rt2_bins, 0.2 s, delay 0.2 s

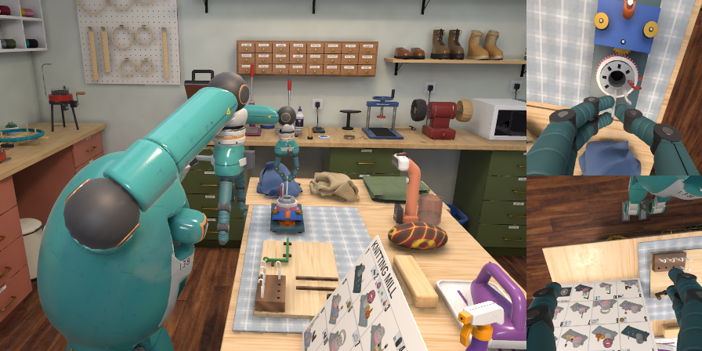R 307 -257 1218, 0 0 -100, 0 100 0, 126, tips 0 -75 146, 12 74 147, -12 74 147. L 386 559 1041, 3 -1 -100, -99 -17 -3, 0, tips 0 8 145, 12 -8 147, -12 -8 146. Base. Camera 435 -989 1540, -9 95 -30, 100 9 1

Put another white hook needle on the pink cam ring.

0 128 128 128 128 128 128 0 128 128 128 128 128 128 128 128 128 128 128 122 128 128 128 255 128 128 128 128 128 128 128 128 128 128 128 128
